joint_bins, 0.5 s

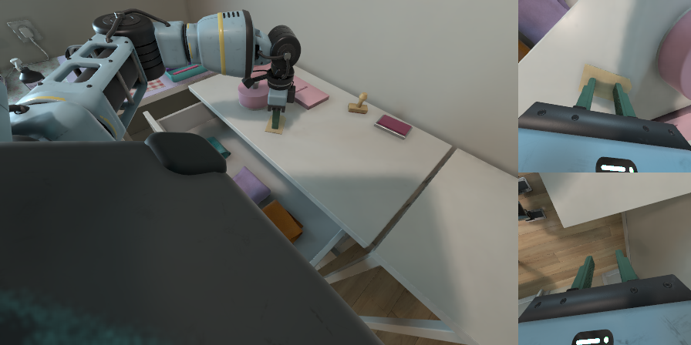R joints 148 61 -107 116 95 -83 -36, 495 -302 947, 19 0 -98, 98 -2 19, 40. L joints 123 61 -96 93 -90 85 -17, 539 395 835, 0 1 -100, 75 67 1, 33. Torso joints 336. Base. Head 50 54. Camera 184 56 1227, 38 45 -81, 77 -64 0

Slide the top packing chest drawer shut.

128 128 128 128 128 128 128 92 128 127 129 130 128 129 139 77 128 128 128 128 128 128
